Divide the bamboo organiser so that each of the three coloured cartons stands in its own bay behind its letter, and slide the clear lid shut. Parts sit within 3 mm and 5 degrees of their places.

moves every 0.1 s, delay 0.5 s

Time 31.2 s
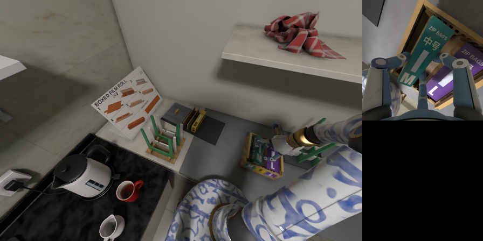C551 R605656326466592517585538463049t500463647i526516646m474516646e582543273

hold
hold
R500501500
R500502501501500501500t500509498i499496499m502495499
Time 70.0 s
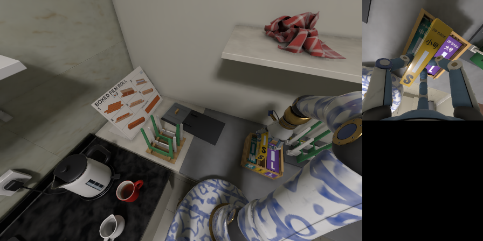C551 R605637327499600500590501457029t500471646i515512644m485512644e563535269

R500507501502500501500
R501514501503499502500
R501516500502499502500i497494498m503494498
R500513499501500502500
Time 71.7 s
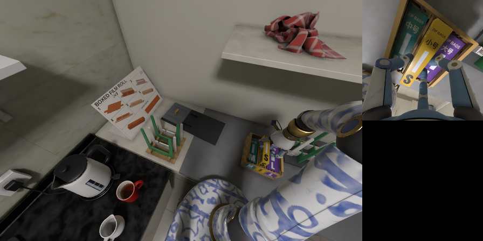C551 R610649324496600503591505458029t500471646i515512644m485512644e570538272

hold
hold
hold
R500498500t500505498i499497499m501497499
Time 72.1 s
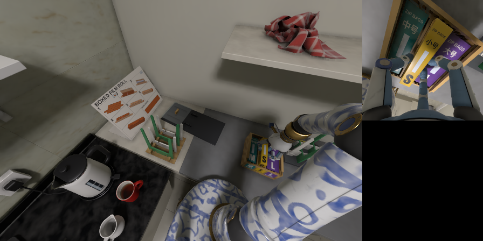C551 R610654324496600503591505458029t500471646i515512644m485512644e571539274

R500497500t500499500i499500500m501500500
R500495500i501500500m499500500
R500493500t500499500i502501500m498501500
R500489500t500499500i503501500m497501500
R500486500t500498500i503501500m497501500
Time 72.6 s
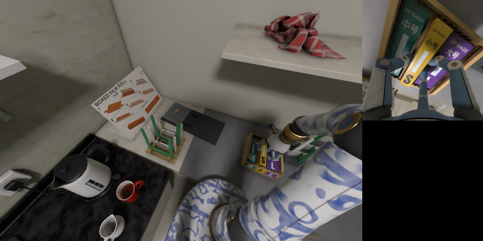C551 R610656324496600503591505458029t500470646i515512644m485512644e572540275

R500480500t500496500i509504501m491504501
R500476500t500498500i510504502m491504502
R500477500t500500499i509503502m491503502
R500481500t500501500
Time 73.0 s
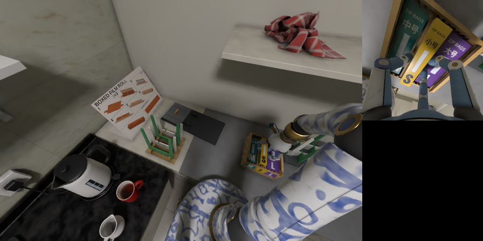C551 R610653324496600503591505458033t500468647i516513644m484513644e571539274

R500489500i503500501
hold
Ri501500500m499500500
hold
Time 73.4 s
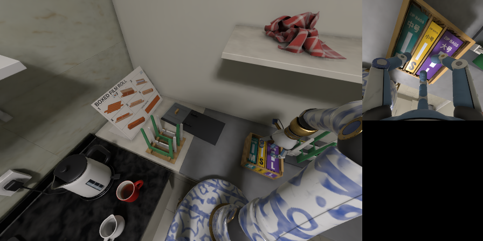C551 R610645324496600503591505458046t500465647i525516645m475516645e568537271

hold
hold
R491498506503500497500t500506500i495497500m504498500
R480495514507501495500t500511500i491495500m509495500
R467492521512501493500t500503499i497498499m503498499
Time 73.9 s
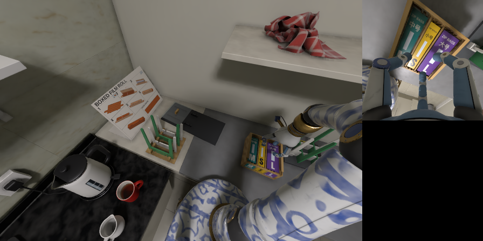C551 R610641324496600503591505458051t500466647i529517646m471517646e566536269

R459491526515501492500t500506498i492496497m508495497
R456491528516501492500t500504500i497499500m502499500
R455491529516501494500t500503501i498499501
R455492529516501496500t500502501i499499502m501500502
R455493529516501498500i499499500m501500500
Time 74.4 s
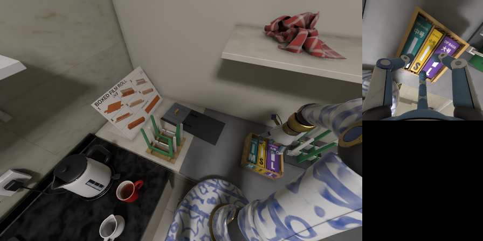C551 R604640328501600510591504458038t500473647i524514646m476514646e563535267

R455495529516500500500t500505498i494496498m506497498
R456497530515499502500t500501500i499499500m501499500
R456499530511499504500t500503499i496498499m504497499
R455500531508499506500t500498501i502501501m499500501
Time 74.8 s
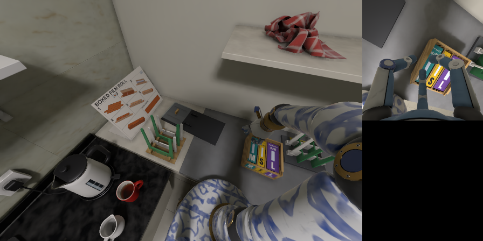C551 R586636340511594532590504457032t500477646i520512646m479512646e552531259

R455501532505499507500i502501501
R455504531502498507500m498501501
R455506531501498507500
R456507531500499506500
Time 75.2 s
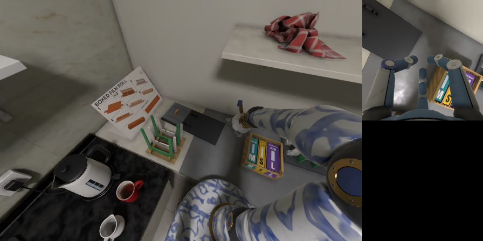C551 R567634353511585551590513459025t500479646i517510646m482511646e548531257

R456509531497500504500e494511535
R456510532494500503500e492514538
R457512532493501501500e487518540
R457513531492501500500e482522540
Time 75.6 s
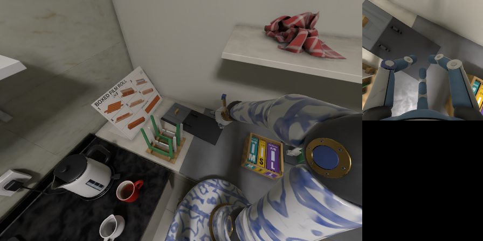C551 R548635366503583556589523461027t500478646i519511647m481511646e548532265

R457514530491501498500e478526541
R457515531492502496500e474530540
R457516531493502494500
R457516530494502493500
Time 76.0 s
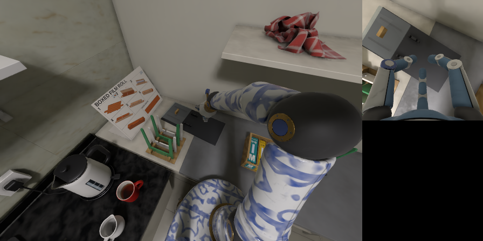C551 R529639379498586550588526459028t500478646i519511647m481511646e545537279

R458516529494502493500
R461515528496503493500t500498500i502501500m498501500
R471512521497502494500
R481507513499501496500i502501500
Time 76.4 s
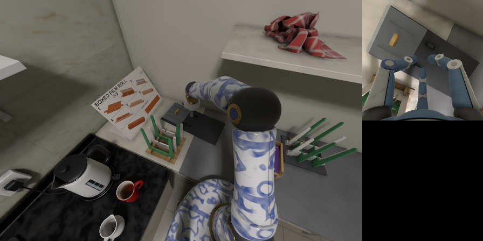C551 R510645391504592539587516454028t500478646i519511647m481511646e535548297

R491502507
hold
hold
hold
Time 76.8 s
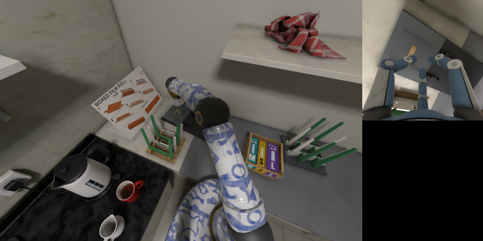C551 R494652402515594530586502450030t500477646i520511647m480511646e521568312

hold
R501509500
R501518500
R501521500
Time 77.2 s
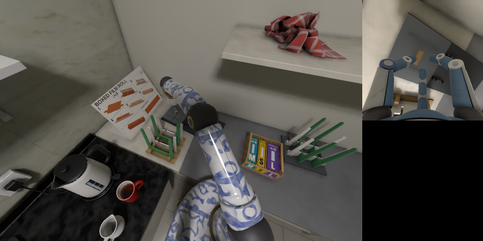C551 R490654405517594529586500449032t500476646i521512647m479512646e516577315

R500519500
R500517500
R500513500
R500507500500500500500
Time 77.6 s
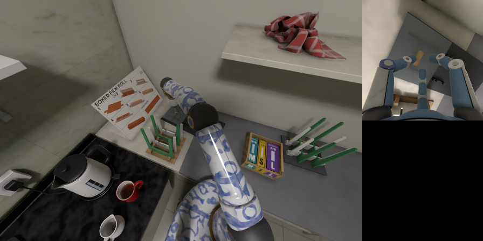C551 R490656405517594529586500449032t500476646i521512647m479512646e516577316

hold
hold
Rt500503500i497499500m502499500
Rt500505500i495498500m503498500
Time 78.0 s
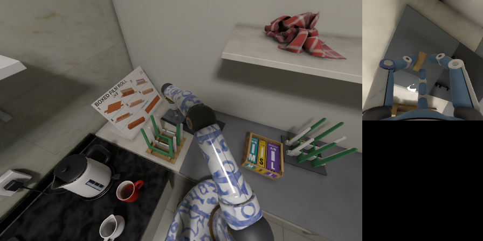C551 R491664405517594529586500449032t500476646i521512647m479512646e515580317

Ri495497500m503498500
Rt500505500i495497500m504498500
Rt500499500i495497500m504498500
Ri495497500
Ri500499499m504498500
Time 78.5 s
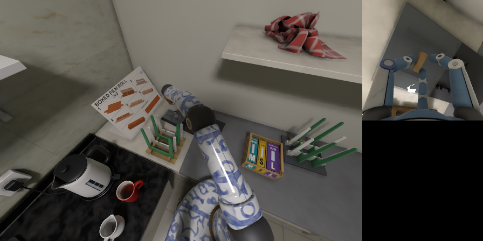C551 R490665405517594529586500449030t500477646i520512647m480511646e515581317

Rm504498500
Rm504498500
Rm504497500
Rm504497500
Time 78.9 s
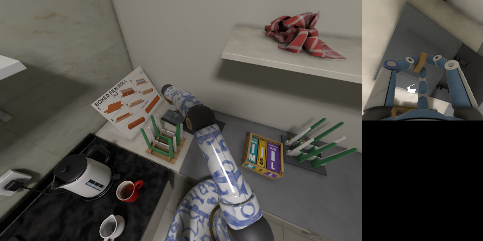C551 R490665405517594529586500449021t500480647i515509647m484509646e515581317

Rm504497500
Rm505497500
Rm505496500
Rm504497499
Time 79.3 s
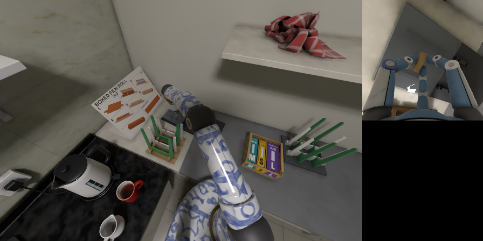C551 R490665405517594529586500449019t500479647i515508646m488508647e515581317

Rt500505498i495498498m505496496
Rt500510496i491495496m509494493
Rt500512495i488494494m511492492
Ri492495496m509492494
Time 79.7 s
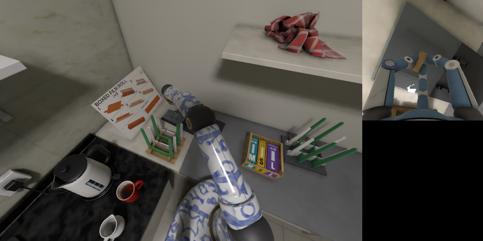C551 R490665405517594529586500449017t500478647i515508646m491506648e515581317

Rm508491494
Rt500510496i496496497m508490494
hold
hold
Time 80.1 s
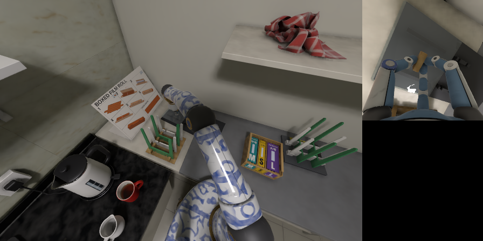C551 R490665405517594529586500449010t500480646i510506644m495505646e515581317

R500486500i496495497m507490494
R500473500
R501461499
R504456497t500511495m506489494
R517463490
R532475482500499500500e525460483
R544486475500498500500
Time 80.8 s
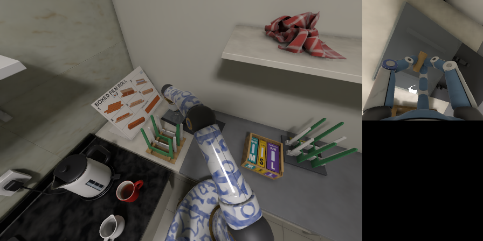C551 R491664405517594529586500449009t500480646i509505644m496505646e515580317

R549492472500498501500
R550496471499498501500m505488494
R550497471499498500500
R550498471500498500500
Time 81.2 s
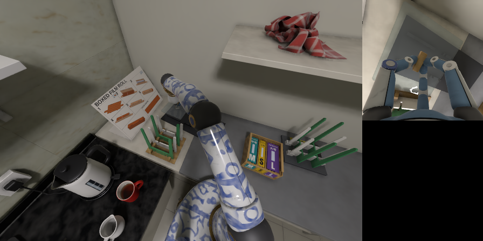C551 R493648403517594529586500449009t500480646i509505644m496504646e518571313

R550499471500498500500t500511496i494497497m510493493
R550500471499498501500
R550501472499498501500
R549502472500498500500
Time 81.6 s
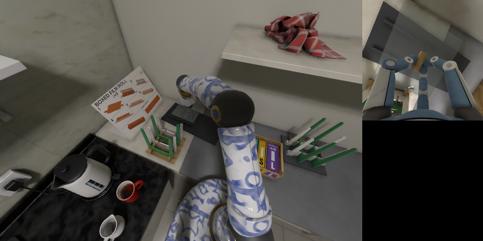C551 R513644392515594531588501452009t500480646i509505644m496504646e531554303

R545502473500498500500
R534502480
R523501488499499500500m509490493
R511500494
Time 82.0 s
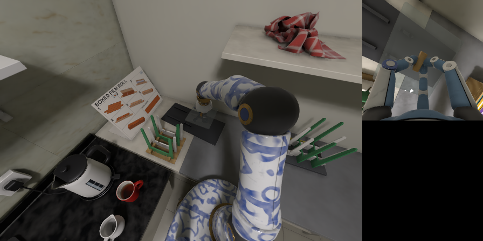C551 R534644381513594531589502455009t500480647i509505644m496505646e541544292

hold
hold
hold
hold
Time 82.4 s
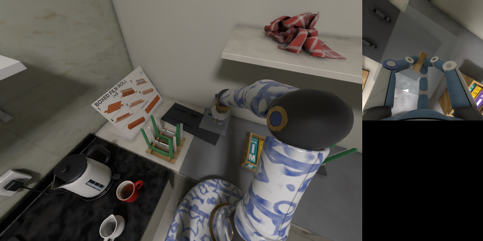C551 R552645370512594532591503458009t500480647i509506644m496506646e548539284

B498498500
B494493500
B489486500
B485480500
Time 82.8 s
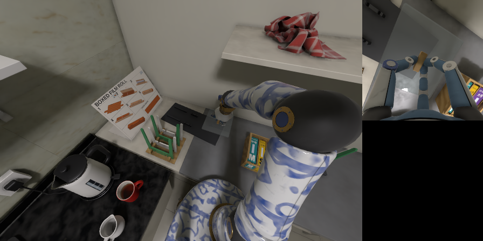C551 R555645369512594532591503459009t500480647i509506644m496505646e549538283

R501499499 B481475500
B477470500
B474466500
B471463500
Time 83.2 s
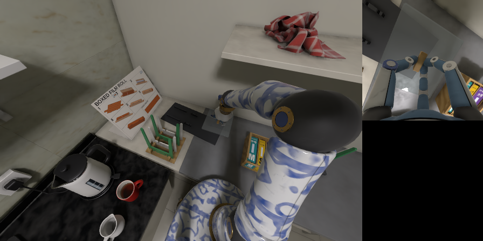C551 R555645369512594531591502458009t500480647i509506644m496505646e549538282

B469460501
Rm508489493 B468458501
B467457500
B467457500
